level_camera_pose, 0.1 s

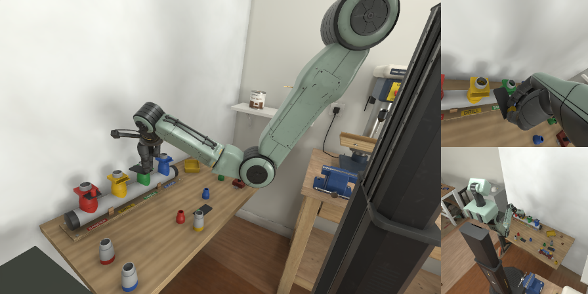R -240 402 703, -1 100 0, -25 0 97, 5, tips 20 43 148, 31 69 150, 8 66 150, -14 52 67. Base. Camera 610, 4 38 92, 99 -10 0
R440601426499600500475500597005t500500500i500500500m500500500r500500500 B500500500

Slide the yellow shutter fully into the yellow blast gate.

R434602417500600500486500599000t501510497i499494498m500496498
